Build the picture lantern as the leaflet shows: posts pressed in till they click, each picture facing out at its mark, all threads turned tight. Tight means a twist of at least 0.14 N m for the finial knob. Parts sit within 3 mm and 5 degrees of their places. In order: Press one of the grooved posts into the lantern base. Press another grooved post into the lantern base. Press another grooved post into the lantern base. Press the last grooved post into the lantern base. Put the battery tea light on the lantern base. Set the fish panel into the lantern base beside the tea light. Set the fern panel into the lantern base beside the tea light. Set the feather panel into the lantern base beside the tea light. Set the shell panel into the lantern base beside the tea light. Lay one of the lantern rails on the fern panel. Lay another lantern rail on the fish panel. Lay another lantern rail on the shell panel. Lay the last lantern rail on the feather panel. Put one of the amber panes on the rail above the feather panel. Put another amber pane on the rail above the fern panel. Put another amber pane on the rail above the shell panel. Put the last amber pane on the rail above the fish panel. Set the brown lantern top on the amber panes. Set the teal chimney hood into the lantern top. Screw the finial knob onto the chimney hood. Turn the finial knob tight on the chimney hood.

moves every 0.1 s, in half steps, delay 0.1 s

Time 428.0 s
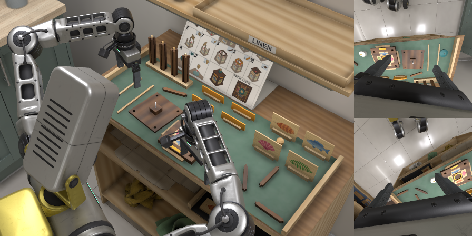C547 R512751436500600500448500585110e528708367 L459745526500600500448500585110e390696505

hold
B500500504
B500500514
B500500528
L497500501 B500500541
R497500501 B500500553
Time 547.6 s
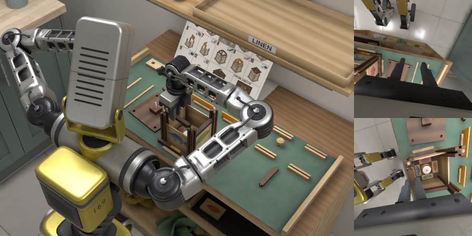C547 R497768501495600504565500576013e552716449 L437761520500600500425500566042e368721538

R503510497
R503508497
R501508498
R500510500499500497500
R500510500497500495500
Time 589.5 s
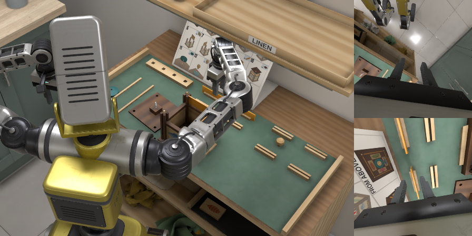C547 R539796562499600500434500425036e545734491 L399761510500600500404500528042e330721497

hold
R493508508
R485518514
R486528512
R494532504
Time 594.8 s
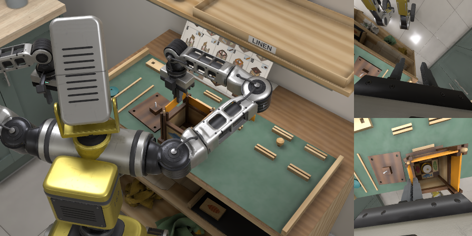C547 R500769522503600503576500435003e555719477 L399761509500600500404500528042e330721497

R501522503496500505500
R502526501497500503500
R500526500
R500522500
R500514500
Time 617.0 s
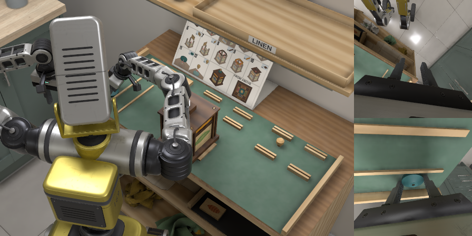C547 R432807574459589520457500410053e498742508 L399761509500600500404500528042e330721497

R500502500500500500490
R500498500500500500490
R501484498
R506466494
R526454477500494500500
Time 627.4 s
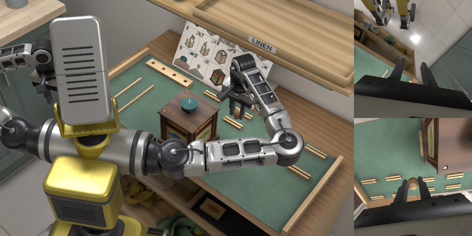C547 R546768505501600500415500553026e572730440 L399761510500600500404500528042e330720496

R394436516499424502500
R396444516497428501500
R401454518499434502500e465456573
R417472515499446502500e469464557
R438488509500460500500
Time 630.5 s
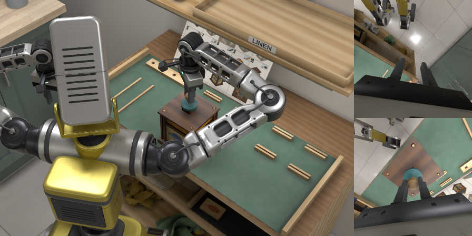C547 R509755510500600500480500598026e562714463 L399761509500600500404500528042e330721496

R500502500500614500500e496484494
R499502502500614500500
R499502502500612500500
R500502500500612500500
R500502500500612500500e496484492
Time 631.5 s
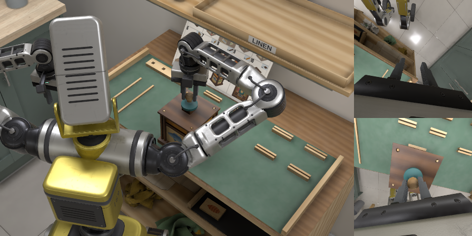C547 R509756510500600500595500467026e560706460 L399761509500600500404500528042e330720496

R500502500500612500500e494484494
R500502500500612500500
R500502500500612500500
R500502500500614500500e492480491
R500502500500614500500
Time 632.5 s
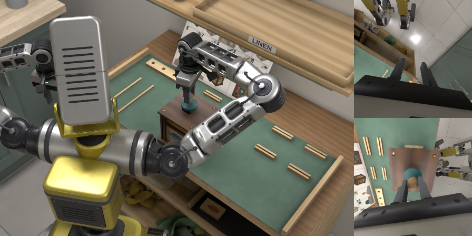C547 R509756510500600500459500409026e557699457 L399761509500600500404500528042e330720496

R500502500500498500510
hold
hold
R500500500500500500500
R500500500500492500500
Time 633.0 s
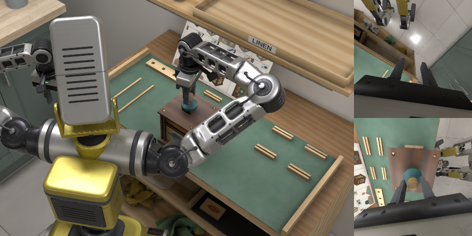C547 R509756510500600500459500409036e557699457 L399761510500600500404500528042e330720496

R500500500500452500500e502504501
R500500500500408500500
R500500500500388500500
R502500501500384500500
R500500500500382500500e506516506
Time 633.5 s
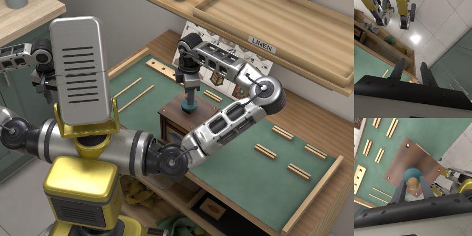C547 R509756510500600500525500403036e558701458 L399761510500600500404500528042e330721496

R500500500500382500500
R500500500500384500500
R500500500500384500500e506516506
R500500500500384500500
R500500500500382500500
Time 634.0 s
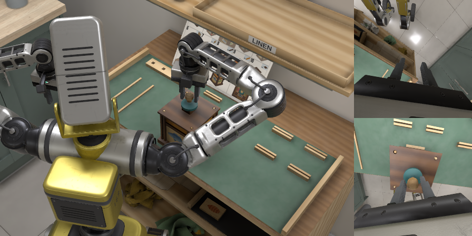C547 R509756510500600500598500478036e560706460 L399761510500600500404500528042e330721496

R500500500500382500500e503512505
R500500500500384500500
R500500500500384500500
R500502500500384500500e503512505
R500500500500384500500
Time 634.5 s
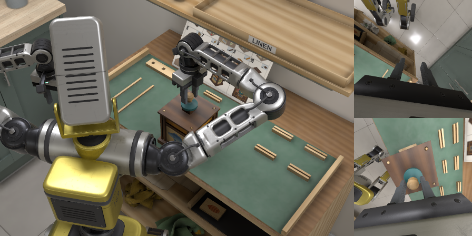C547 R509756510500600500564500576036e561711461 L399761509500600500404500528042e330721496

R500500500500382500500
R500500500498382499500
R500500500500384500500e503512505
R500500500500384500500
R500500500500384500500e501508504
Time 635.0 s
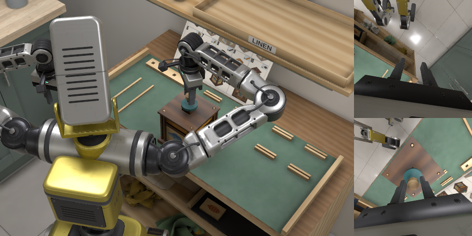C547 R509756510500600500462500592036e562714463 L399761510500600500404500528042e330721496

R500500500500384500500
R500500500500382500500
R500502500500382500500e500512506
R500500500500384500500
R500500500500384500500
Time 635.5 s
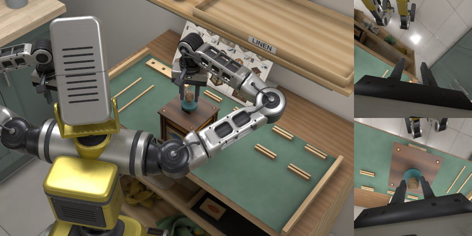C547 R509756510500600500400500508036e562718464 L399761510500600500404500528042e330721496

R500500500500392500463e497508508
R500500500500432500500
R500500500500474500500
hold
R500500500500508500500
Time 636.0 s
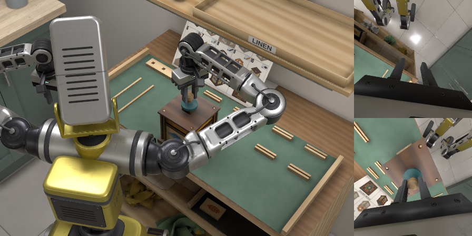C547 R509756510500600500415500447026e563720465 L399761510500600500404500528042e330720496

R500500500500550500500
R500500500500596500500
R500500500500616500500e497484495
R500500500500620500500
R500500500500620500500
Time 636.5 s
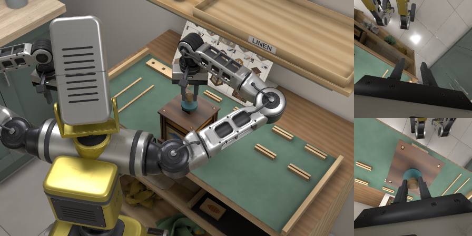C547 R509756510500600500401500514026e563718465 L399761510500600500404500528042e330720496

R500500500500620500500e497486495
R500502500500620500500
R500502500500620500500
R500502500500620500500e498486493
R500502500500620500500
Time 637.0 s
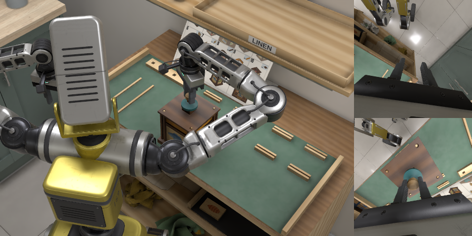C547 R509756510500600500470500595026e562715463 L399761509500600500404500528042e330720496

R500502500500620500500
R500502500500620500500e499484491
R500502500500620500500
R500502500500620500500
R500502500500620500500e496484492
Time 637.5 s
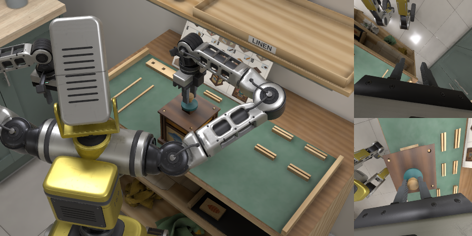C547 R509756510500600500573500568026e561711462 L399761509500600500404500528042e330720496

R500502500500620500500
R500502500500620500500
R500502500500620500500e496484492
R500502500500620500500
R500502500500620500500
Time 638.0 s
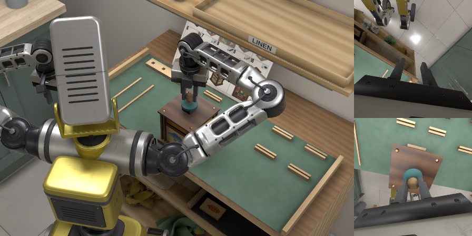C547 R509756510500600500593500464026e560707460 L399761509500600500404500528042e330721496

R500502500500620500500e494480492
R498502499500618500500
R498502499500618500500
R500502500500620500500e490480491
R500502500500620500500
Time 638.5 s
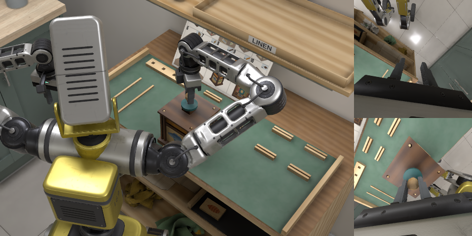C547 R509756510500600500509500400026e559702458 L399761510500600500404500528042e330720496

R500502500500612500500
R500502500500570500500
R500502500500526500500
hold
hold
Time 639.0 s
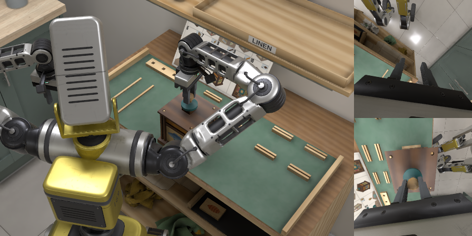C547 R509756510500600500446500416026e557698456 L399761509500600500404500528042e330721496

R500502500500498500510
hold
hold
hold
R500498500500492500500
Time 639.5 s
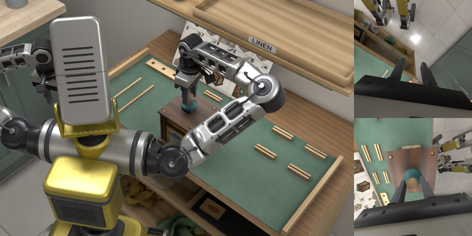C547 R509757510500600500446500416036e557698456 L399761510500600500404500528042e330721496

R500498500500454500500
R499500502500412500500
R500500500500394500500e506514506
R500500500500390500500
R500500500500388500500
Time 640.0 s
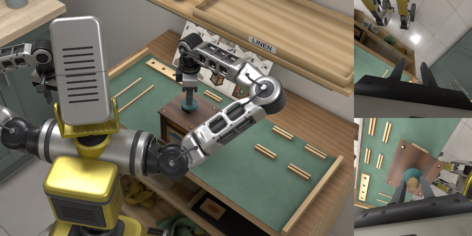C547 R509756510500600500508500400036e558701457 L399761510500600500404500528042e330721496

R500500500500388500500
R500500500500390500500e505512504
R500500500500390500500
R500500500500388500500
R500500500500388500500
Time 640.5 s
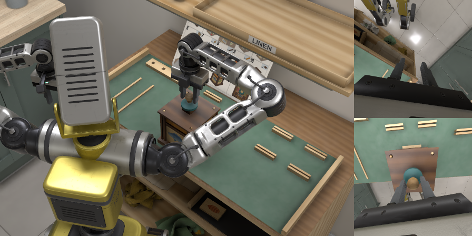C547 R509756510500600500590500456036e560705459 L399761509500600500404500528042e330721496

R500500500500390500500e505512504
R500500500500390500500
R500500500500388500500
R500500500500388500500e506512502
R500500500500390500500
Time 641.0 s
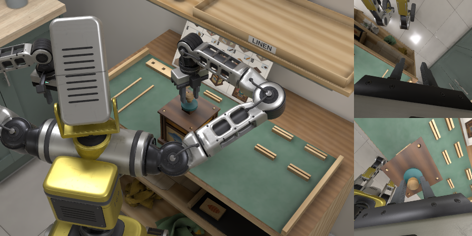C547 R509756510500600500583500556036e561710461 L399761510500600500404500528042e330721496

R500500500500390500500
R500500500500388500500e503512505
R500500500500388500500
R500500500500390500500
R500500500500390500500e501510504
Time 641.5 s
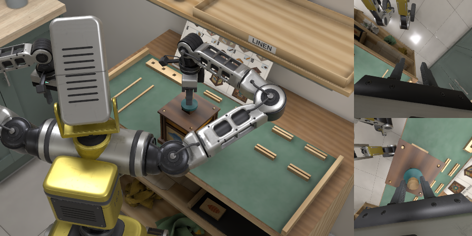C547 R509756510500600501494500600036e562713463 L399761509500600500404500528042e330720496

R500500500498388499500
R500500500498388499500
R500500500500390500500e501510504
R500500500500390500500
R500500500500388500500
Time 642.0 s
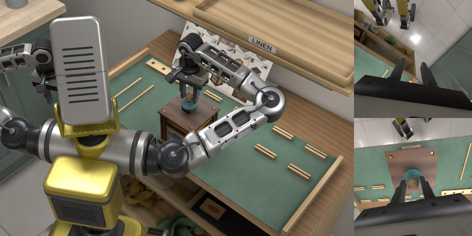C547 R509756510500600500411500546036e562716464 L399761510500600500404500528042e330721496

R499500502500388500500e501508504
R500500500500390500500
R500500500500398500463
R500500500500436500500
R500500500500476500500
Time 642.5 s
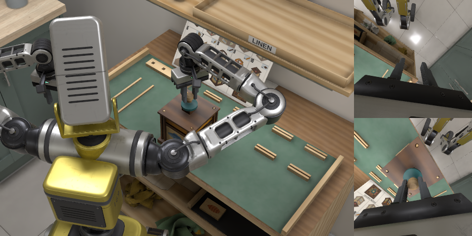C547 R509756510500600500412500452026e563719465 L399761510500600500404500528042e330720496

hold
R500500500500508500500
R500500500500550500500
R500500500500596500500e500488494
R500500500500616500500
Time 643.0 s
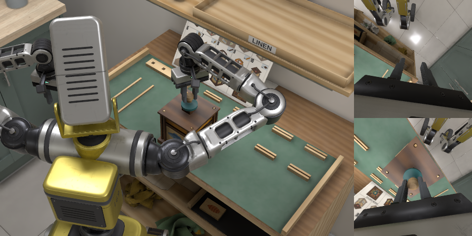C547 R509756510500600500404500471026e563720466 L399761510500600500404500528042e330721496

R500500500500618500500
R500500500500620500500e498484493
R500500500500620500500
R500502500500620500500
R500502500500620500500e497486495
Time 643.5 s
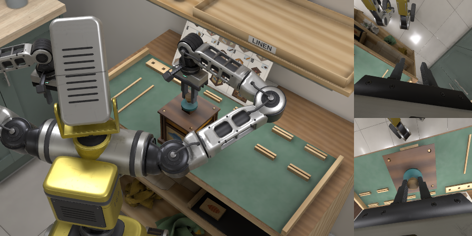C547 R509756510500600500432500573026e562716464 L399761509500600500404500528042e330721496

R500502500500620500500
R500502500500620500500
R500502500500620500500e498486493
R500502500500620500500
R500502500500620500500
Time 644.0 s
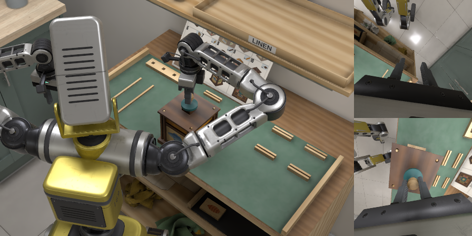C547 R509756510500600500536500593026e562712462 L399761509500600500404500528042e330721496

R500502500500620500500e496484492
R500502500500620500500
R500502500500620500500
R500502500500620500500e496484492
R500502500500620500500
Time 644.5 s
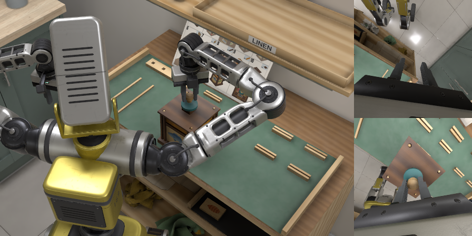C547 R509756510500600500600500508026e561709461 L399761509500600500404500528042e330721496

R500502500500620500500
R500502500500620500500e494482492
R500502500500620500500
R500502500500620500500
R500502500500620500500
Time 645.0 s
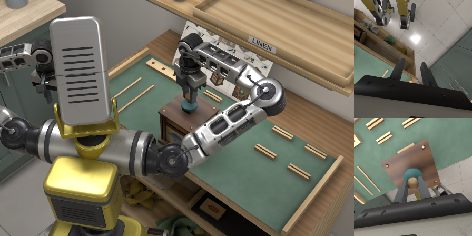C547 R509756510500600500550500413026e559704459 L399761509500600500404500528042e330721496

R500502500500620500500e490476492
R500502500500620500500
R500502500500610500500
R500502500500570500500
hold
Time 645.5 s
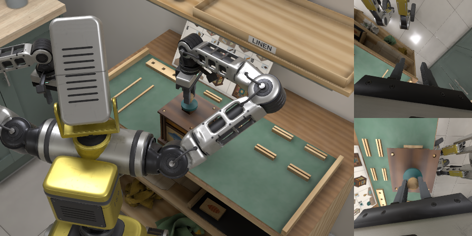C547 R509756510500600500450500413026e557699457 L399761509500600500404500528042e330720496

hold
hold
R500502500500500500510
hold
hold
hold
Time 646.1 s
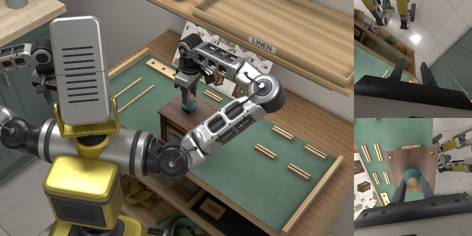C547 R509757510500600500445500416036e557699456 L399761509500600500404500528042e330720496

R500498500500474500500
R500498500500430500500
R500500500500400500500e506514506
R500500500500390500500
R500500500500388500500
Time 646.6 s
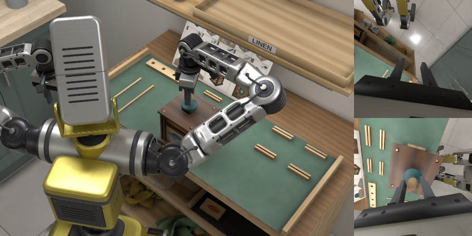C547 R509756510500600500487500401036e558701457 L399761510500600500404500528042e330720496

R502500501500388500500
R499500502500390500500e504514506
R500500500500390500500
R500500500500388500500
R500500500500388500500e504512506
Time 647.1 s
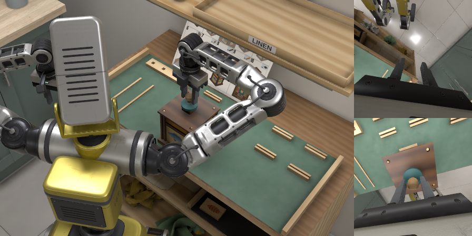C547 R509756510500600500579500438036e560706459 L399761509500600500404500528042e330721496

R500500500500390500500
R500500500500390500500
R500500500500388500500
R500500500500388500500e503510503
R500500500500390500500
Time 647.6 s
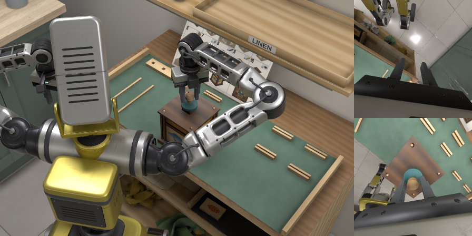C547 R509756510500600500593500537036e561710461 L399761510500600500404500528042e330721496

R500500500500390500500
R500500500500388500500e503512505
R500500500500388500500
R500500500500388500500
R500500500500390500500e500510506
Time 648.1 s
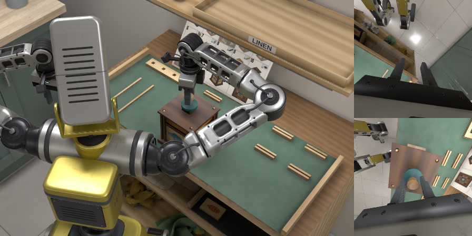C547 R509756510500600500515500599036e562713463 L399761509500600500404500528042e330721496

R500500500498390499500
R500500500498388499500
R500500500500388500500e501510504
R500500500500390500500
R500500500500390500500
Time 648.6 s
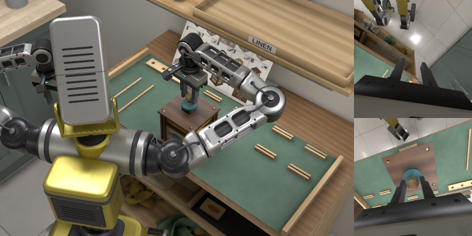C547 R509756510500600500422500563036e562716464 L399761510500600500404500528042e330720496

R500500500500388500500e501510504
R500500500500388500500
R500500500500388500500
R500500500498414499463
R500500500500458500500
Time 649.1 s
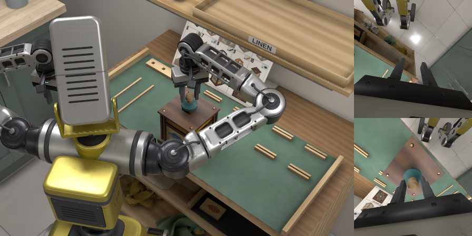C547 R509756510500600500407500464036e563720465 L399761509500600500404500528042e330720496

R500500500500490500500
hold
R500500500500528500500e499490496
R500500500500574500500
R500500500500608500500
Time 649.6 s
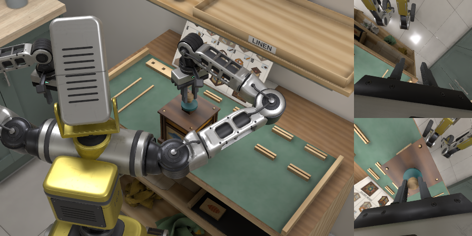C547 R509756510500600500411500455026e563720466 L399761510500600500404500528042e330720496

R500500500500618500500e500488494
R500502500500620500500
R500502500500620500500
R500502500500620500500e498484493
R500502500500620500500
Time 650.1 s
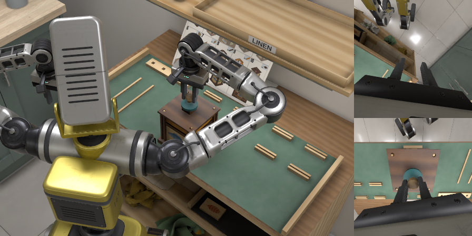C547 R509756510500600500417500556026e562717464 L399761509500600500404500528042e330721496

R500502500500620500500
R500502500500620500500e498486493
R500502500500620500500
R500502500500620500500
R500502500500620500500e498486493
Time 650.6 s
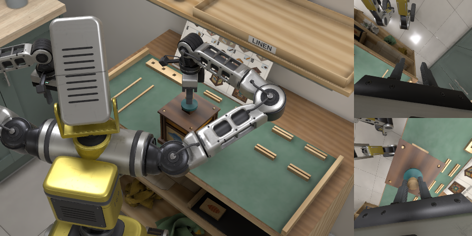C547 R509756510500600500515500599026e562713463 L399761509500600500404500528042e330721496

R500502500500620500500
R500502500500620500500
R500502500500620500500e496484492
R500502500500620500500
R500502500500620500500
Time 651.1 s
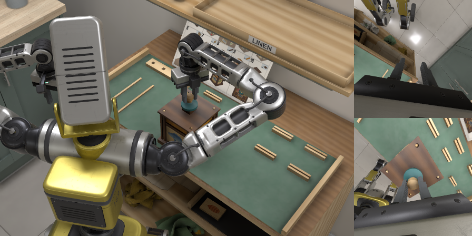C547 R509756510500600500596500530026e561709461 L399761509500600500404500528042e330721496

R500502500500620500500e494482494
R500502500500620500500
R500502500500620500500
R500502500500620500500
R500502500500620500500e492480493
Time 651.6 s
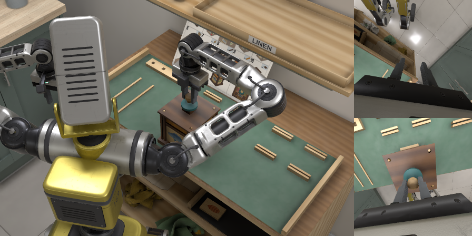C547 R509756510500600500568500427026e560705459 L399761509500600500404500528042e330721496

R500502500500620500500
R500502500500618500500
R500502500500618500500e490478492
R500502500500594500500
R500502500500546500500
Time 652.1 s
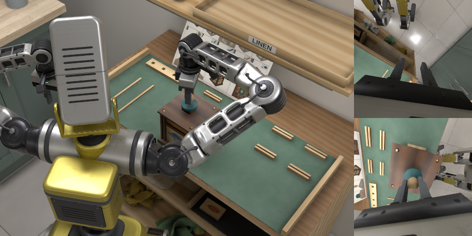C547 R509756510500600500464500407026e558700457 L399761509500600500404500528042e330720496

R500502500500512500500
hold
hold
R500502500500498500510
hold
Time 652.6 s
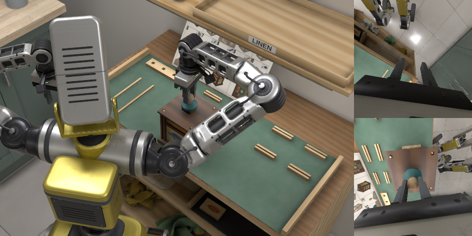C547 R509756510500600500446500416026e557698456 L399761509500600500404500528042e330720496

hold
R500500500500500500500
R500498500500474500500
R500498500500428500500
R500500500500396500500
